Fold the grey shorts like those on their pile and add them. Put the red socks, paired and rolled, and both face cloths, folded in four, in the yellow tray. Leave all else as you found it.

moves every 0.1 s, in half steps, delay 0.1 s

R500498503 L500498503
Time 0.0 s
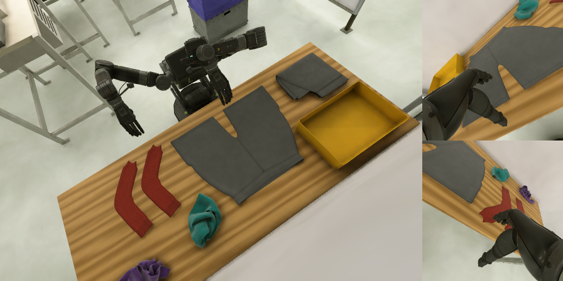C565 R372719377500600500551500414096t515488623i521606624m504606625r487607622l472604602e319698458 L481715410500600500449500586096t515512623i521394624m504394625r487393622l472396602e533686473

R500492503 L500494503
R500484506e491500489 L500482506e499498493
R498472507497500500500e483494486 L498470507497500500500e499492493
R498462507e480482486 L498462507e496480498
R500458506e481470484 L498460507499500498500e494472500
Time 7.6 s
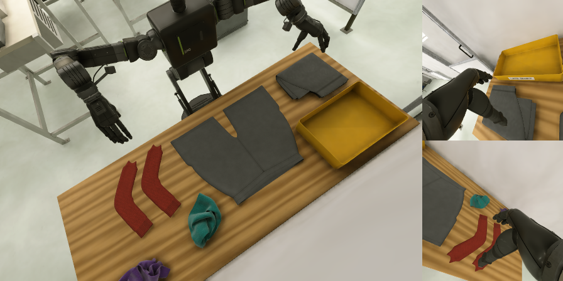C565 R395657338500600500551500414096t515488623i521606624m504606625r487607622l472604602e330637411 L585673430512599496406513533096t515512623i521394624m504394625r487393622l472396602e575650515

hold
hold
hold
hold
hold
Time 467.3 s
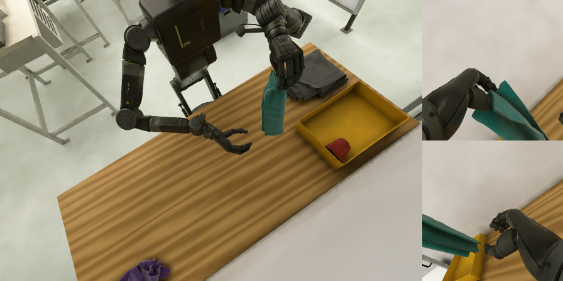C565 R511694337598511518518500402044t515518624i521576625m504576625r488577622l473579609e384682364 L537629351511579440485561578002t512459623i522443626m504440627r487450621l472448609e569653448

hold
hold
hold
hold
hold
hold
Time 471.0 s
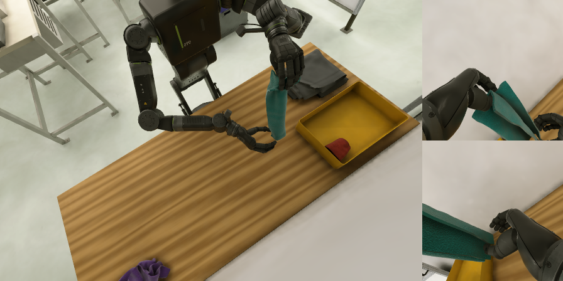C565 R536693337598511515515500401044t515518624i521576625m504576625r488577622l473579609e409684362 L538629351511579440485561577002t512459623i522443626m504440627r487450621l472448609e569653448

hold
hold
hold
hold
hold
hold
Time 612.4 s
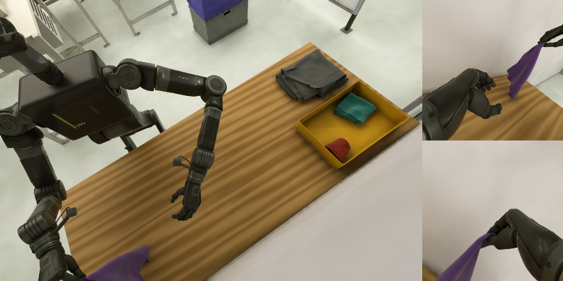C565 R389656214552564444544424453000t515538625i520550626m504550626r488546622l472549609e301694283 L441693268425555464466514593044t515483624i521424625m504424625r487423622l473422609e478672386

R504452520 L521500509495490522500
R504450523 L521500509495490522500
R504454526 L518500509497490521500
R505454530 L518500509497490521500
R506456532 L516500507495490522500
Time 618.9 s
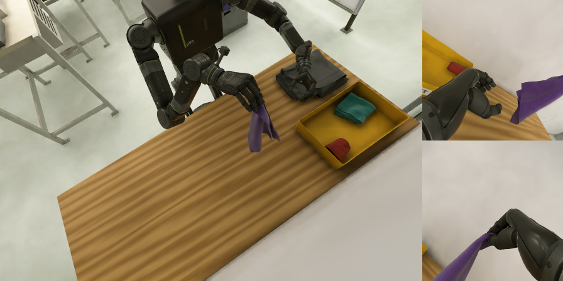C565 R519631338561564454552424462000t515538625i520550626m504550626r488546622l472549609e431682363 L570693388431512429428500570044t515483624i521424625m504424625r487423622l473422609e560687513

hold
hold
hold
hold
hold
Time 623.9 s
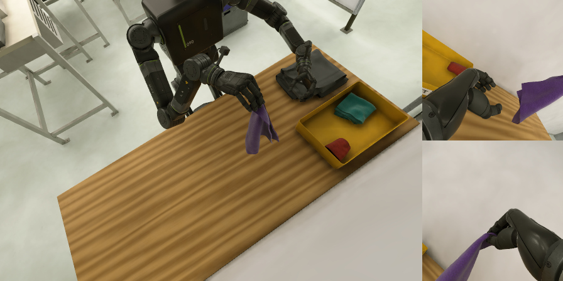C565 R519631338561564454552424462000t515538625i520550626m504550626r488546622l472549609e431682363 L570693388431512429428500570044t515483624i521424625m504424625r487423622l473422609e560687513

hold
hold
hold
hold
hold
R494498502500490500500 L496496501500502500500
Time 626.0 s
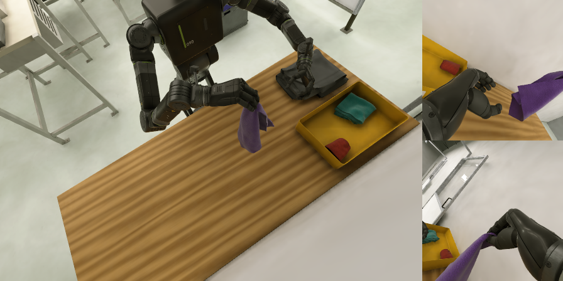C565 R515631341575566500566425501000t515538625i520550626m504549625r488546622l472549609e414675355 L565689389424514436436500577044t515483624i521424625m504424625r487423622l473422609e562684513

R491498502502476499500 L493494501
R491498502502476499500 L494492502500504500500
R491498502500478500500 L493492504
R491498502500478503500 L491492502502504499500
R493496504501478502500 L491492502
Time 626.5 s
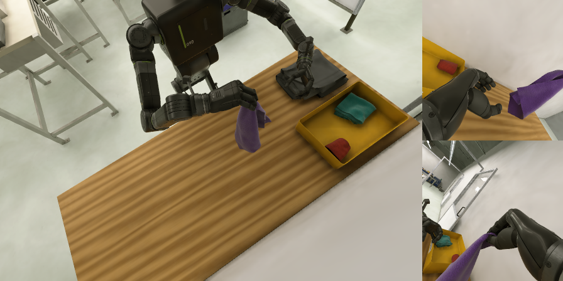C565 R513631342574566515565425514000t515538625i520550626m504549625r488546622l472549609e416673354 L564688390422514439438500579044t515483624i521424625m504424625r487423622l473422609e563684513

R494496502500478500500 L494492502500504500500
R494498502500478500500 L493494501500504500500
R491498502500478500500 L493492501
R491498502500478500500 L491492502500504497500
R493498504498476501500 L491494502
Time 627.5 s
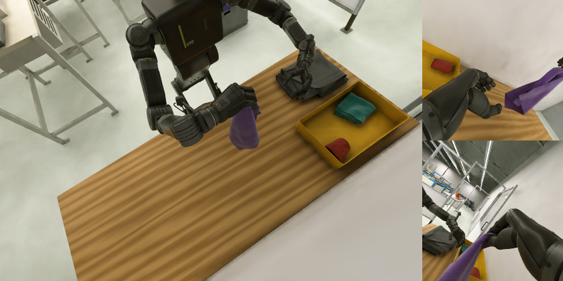C565 R511631344561566544554425539000t515538625i520550626m504549625r488546622l472549609e427665352 L561685390419515444443500582044t515483624i521424625m504424625r487423622l473422609e564682512

R494496502498480501500 L493492501
R496496501498488501500
R496498501
hold
R496498501
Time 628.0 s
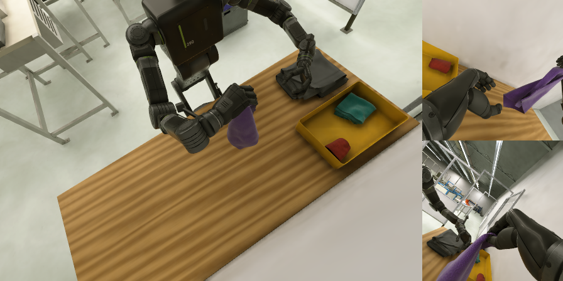C565 R510631344556567549550426544000t515538625i520550626m504549625r488546622l472549609e430662352 L561684390418515445444500583044t515483624i521424625m504424625r487423622l473422609e564682512

hold
hold
hold
hold
hold
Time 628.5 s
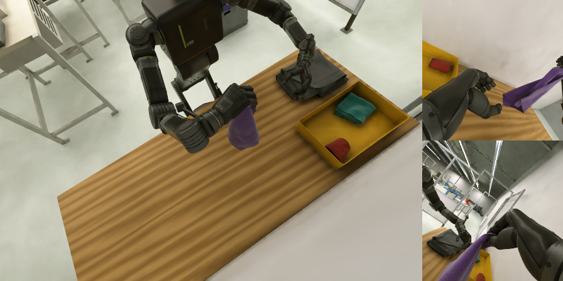C565 R510631344556567549550426544000t515538625i520550626m504549625r488546622l472549609e430662352 L561684390418515445444500583044t515483624i521424625m504424625r487423622l473422609e564682512

hold
hold
hold
hold
hold
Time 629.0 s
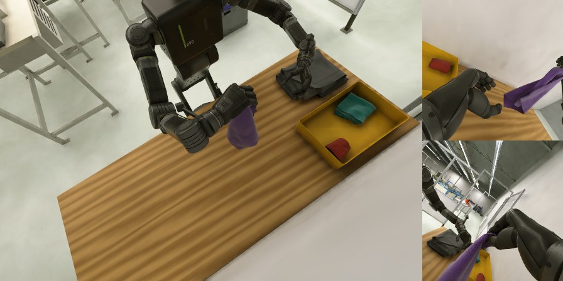C565 R510631344556567549550426544000t515538625i520550626m504549625r488546622l472549609e430662352 L561684390418515445444500583044t515483624i521424625m504424625r487423622l473422609e564682512

hold
hold
hold
hold
hold
hold
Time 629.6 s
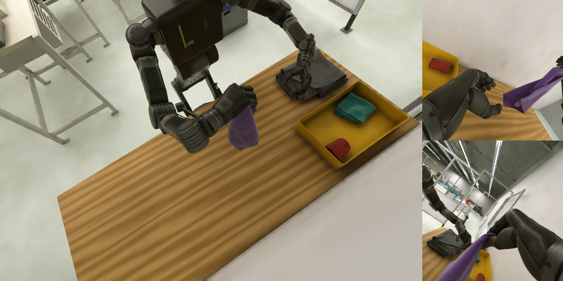C565 R510631344556567549550426544000t515538625i520550626m504549625r488546622l472549609e430662352 L561684390418515445444500583044t515483624i521424625m504424625r487423622l473422609e564682512

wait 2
L477484488503498495500t500495500i500505500m500505500r500506500l500504500
L455472475506496492500
L447468469507494489500i500505500m500505500r500506500l500504500
L447472469507494489500t500497500i500503500m500503500l500504500
L454478474506494492500t500499500i500501500m501500500
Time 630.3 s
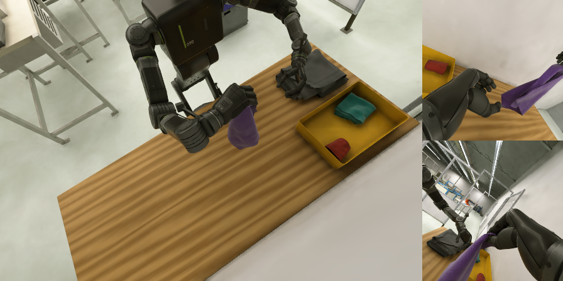C565 R510631344556567549550426544000t515538625i520550626m504549625r488546622l472549609e430662352 L551679384421524443441500581034t515478624i521429625m504430625r487430622l473426609e572672509

L459484477505494493500t500491498i500505499m500502499
L458484478505496493500t500498500i500501500m500501500
L452486475506496492500t500495500i500503500m500502500e496526464
L447490469508494491500t500503502i500498501m500500501
L447494466508492491500
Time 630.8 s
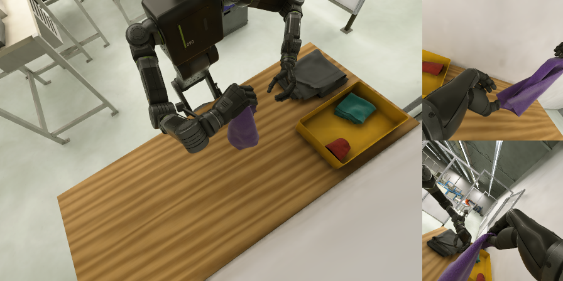C565 R510631345556567549550426544000t515538625i520550626m504549625r488546622l472549609e430662352 L539676377426532442438500579026t515473624i521432625m504431625r487430622l473428609e574673500

L448496463508494491500t500502500
L448500463505496490500
L450506466505496490500
L461508476
L473506484502500499500
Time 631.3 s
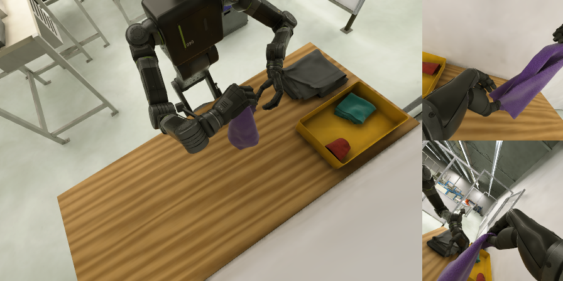C565 R510631344556567549550426544000t515538625i520550626m504549625r488546622l472549609e430662352 L526678367431541440435500576029t515475624i521431626m504431626r487430622l473428609e567685486

L480508488
L480508488
L480510488
L481508487
L481508487
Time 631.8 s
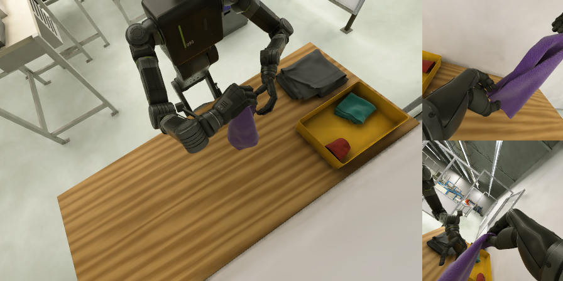C565 R510631344556567549550426544000t515538625i520550626m504549625r488546622l472549609e430662352 L521681364430541441435500576029t515475624i521431626m504431626r487430622l473428609e563689481

L481506490
L488502495
hold
hold
L500498503
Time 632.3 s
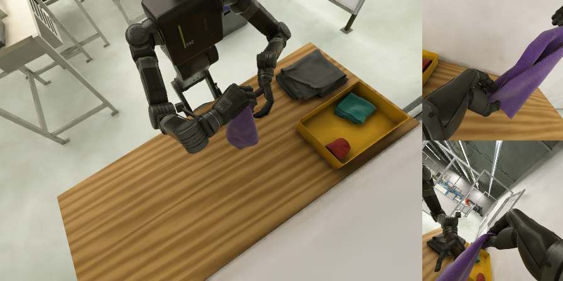C565 R510631344556567549550426544000t515538625i520550626m504549625r488546622l472549609e430662352 L519682362430541441435500576029t515475624i521431626m504431626r487430622l473428609e561691479

hold
hold
L501498504
L503500503
hold
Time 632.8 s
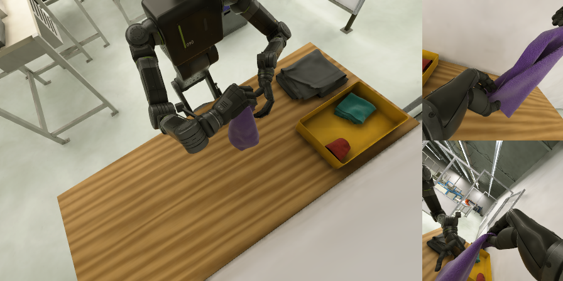C565 R510631344556567549550426544000t515538625i520550626m504549625r488546622l472549609e430662352 L519682362430541441435500576029t515475624i521431626m504431626r487430622l473428609e561691479

L498498501
hold
hold
hold
hold
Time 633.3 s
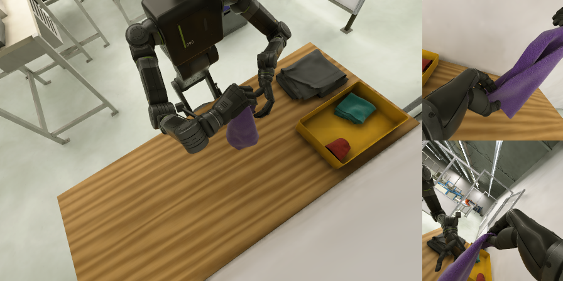C565 R510631344556567549550426544000t515538625i520550626m504549625r488546622l472549609e430662352 L519682362430541441435500576029t515475624i521431626m504431626r487430622l473428609e561691479

hold
hold
hold
hold
hold
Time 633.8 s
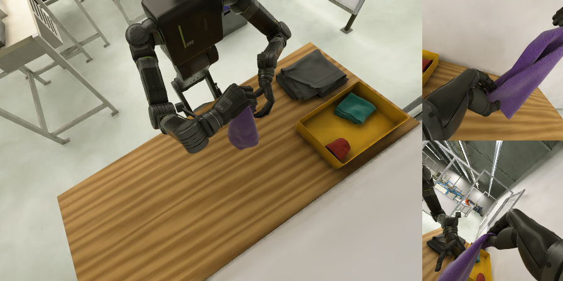C565 R510631344556567549550426544000t515538625i520550626m504549625r488546622l472549609e430662352 L519682362430541441435500576029t515475624i521431626m504431626r487430622l473428609e561691479

hold
hold
hold
hold
hold
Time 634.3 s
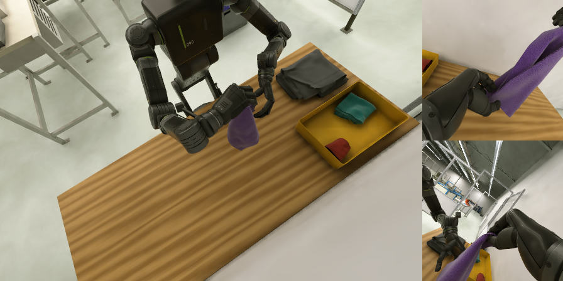C565 R510631344556567549550426544000t515538625i520550626m504549625r488546622l472549609e430662352 L519682362430541441435500576029t515475624i521431626m504431626r487430622l473428609e561691479

hold
hold
hold
hold
hold
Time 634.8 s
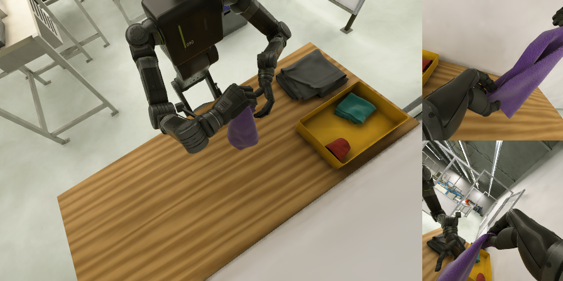C565 R510631344556567549550426544000t515538625i520550626m504549625r488546622l472549609e430662352 L519682362430541441435500576029t515475624i521431626m504431626r487430622l473428609e561691479

hold
hold
hold
hold
hold
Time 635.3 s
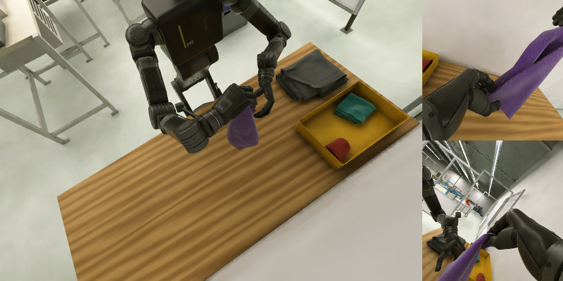C565 R510631344556567549550426544000t515538625i520550626m504549625r488546622l472549609e430662352 L519682362430541441435500576029t515475624i521431626m504431626r487430622l473428609e561691479

hold
hold
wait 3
Li500502500m500501500r500501500
Lt500496501i500506500m500506500r500506500l500505500
Li500506500
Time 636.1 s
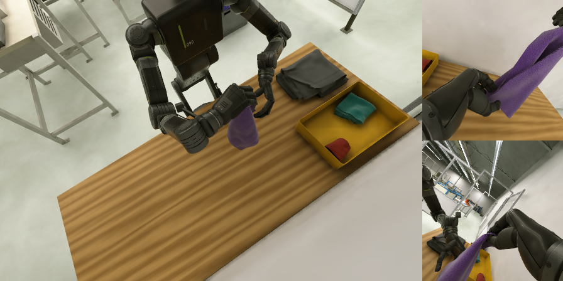C565 R510631344556567549550426544000t515538625i520550626m504549625r488546622l472549609e430662352 L519682362430541441435500576029t515475624i521432626m504432626r487431622l473429609e561691479

Lt500496500i500507500m500506500r500506500l500505500
Lt500494500i500507500m500506500r500506500l500505500
Lt500494500i500507500m500506500r500506500l500505500
Li500507500m500506500r500506500l500506500
Lt500494499i500507499m500506499r500506500l500506500
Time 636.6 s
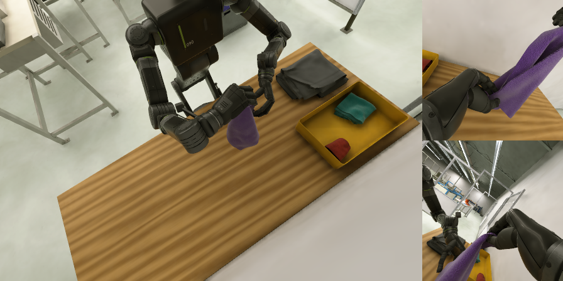C565 R510631344556567549550426544000t515538625i520550626m504549625r488546622l472549609e430662352 L519682362430541441435500576010t516467625i521442626m504442626r487441622l472437609e561691479

Lt499494499i500507499m500506499r500506500l500506500
Li500507499m500506500r500506500l500506500
Lt500495500m500505500r500506499l500506500
Lt500494500i500506499m500506500r500506499l500506500
Lt500491497i499506498m500503498l501505500
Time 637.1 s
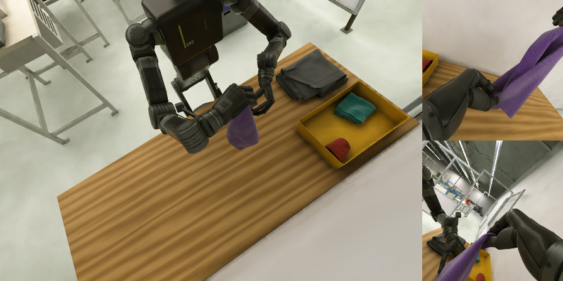C565 R510631344556567549550426544000t515538625i520550626m504549625r488546622l472549609e430662352 L519682362430541441435500576002t515465626i522449626m504448626r487450622l472447610e561691479

Lt501480493i498512495m501507496
Lt502471488i497517493m501509495
Lt503469487i498517492
hold
hold
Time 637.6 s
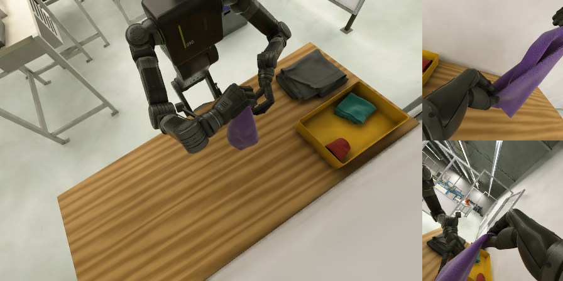C565 R510631344556567549550426544000t515538625i520550626m504549625r488546622l472549609e430662352 L519682362430541441435500576000t516463625i522449626m504451625r487453621l473451610e561691479

hold
Li498518492
hold
hold
hold
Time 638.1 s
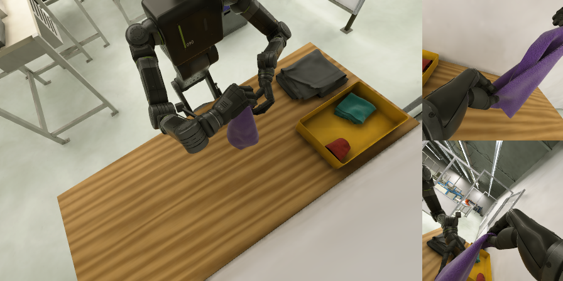C565 R510631344556567549550426544000t515538625i520550626m504549625r488546622l472549609e430662352 L519682362430541441435500576000t516462625i523449626m504452625r487453621l473451610e561691479

hold
hold
hold
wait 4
R497498503 L500498503
R493500501500508500500 L505496506498502491500
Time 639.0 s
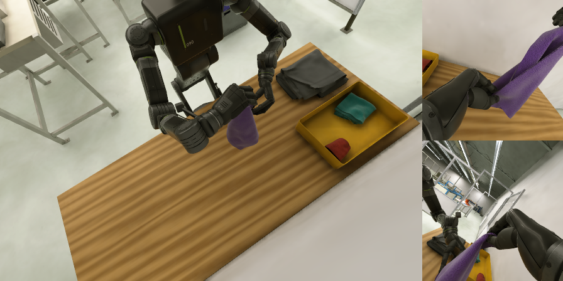C565 R510631344556567549550426544000t515538625i520550626m504549625r488546622l472549609e430662352 L519682362430541441435500576000t516462625i523449626m504452625r487453621l473451610e561691479

R489502496500516500500 L513492510499502483500
R486504496500520500500 L516490510499504480500
R486504496500520500500 L516490510496504480500e523472509
R487504498500520500500 L515492511496504480500
R487506498500522500500 L518490511497504481500
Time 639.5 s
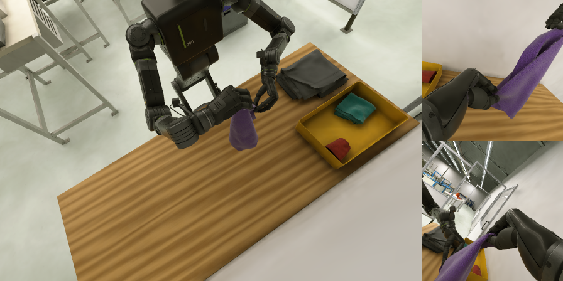C565 R507632342563567539558426535000t515538625i520550626m504549625r488546622l472549609e422668353 L524681364437551442439513578000t516462625i523449626m504452625r487453621l473451610e567685482

R487508498500520500500 L516490510497504481500
R486506496500520500500 L515490508497504479500
R487506498500520500500 L515488508497504479500
R489508499500520500500 L515488511497504481500
R489508499500520500500 L515488511497504481500
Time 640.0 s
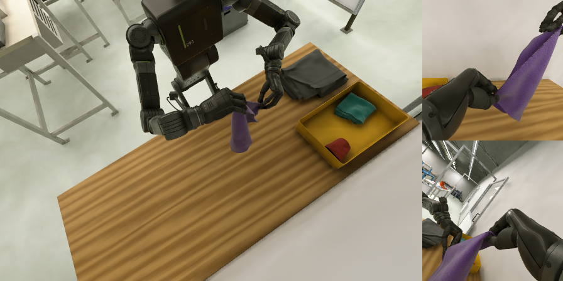C565 R505635341569567526563426523000t515538625i520550626m504549625r488546622l472549609e414674354 L529678366445561442445526580000t516462625i523448626m504452625r487453621l473451610e571679484

R489508499500520500500 L513486510497504481500
R489508499500520500500 L514486507497504481500
R490510498498520501500 L514488507499504480500
R490510498498520501500 L514486507497504479500
R490510501500520500500 L515484508496504480500
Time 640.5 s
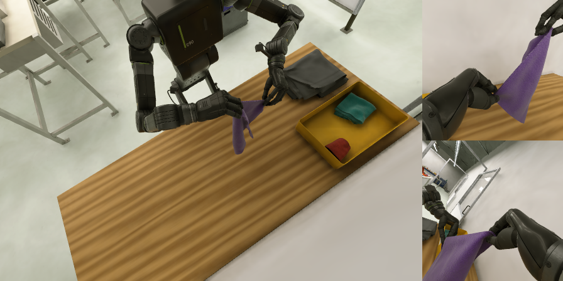C565 R502639339573568510567427509000t515538625i520550626m504549625r488546622l472549609e406678357 L534675368456569443455538581000t517462625i523448626m504452625r487453621l473451610e574674485

R490512501500520500500 L512484508497504481500
R490512501500522500500 L512484508497504481500
R493512501500520500500 L512484508497500481500
R493512501500518500500 L511484507496498483500
R493512501501520502500 L511484507496496483500
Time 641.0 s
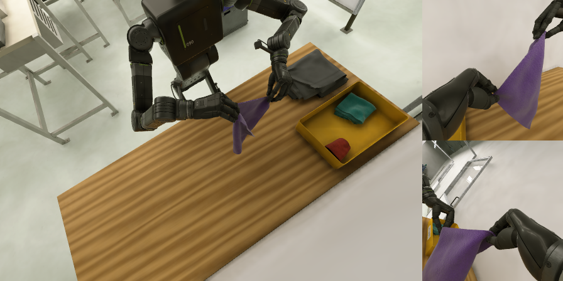C565 R500642338573568498568427498000t515538625i520550626m504549625r488546622l472549609e399682360 L537672370467574441463547580000t517461625i523448626m504453625r487453621l473451610e576670487

R493514504500520503500 L511484507496494483500
R493514504498520501500 L510482505496494483500
R494514502500520500500 L510482505496496483500
R494514502501520502500 L510482505496496483500
R495514504501518502500 L510482505497494481500
